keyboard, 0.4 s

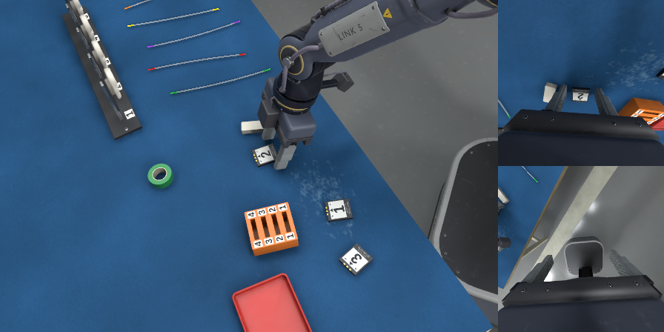R 174 572 745, 0 100 0, 39 0 92, 110. L -48 778 504, -30 95 -10, 30 0 -95, 55. Camera 794, -10 85 51, 99 12 0

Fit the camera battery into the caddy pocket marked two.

L> f2 x32
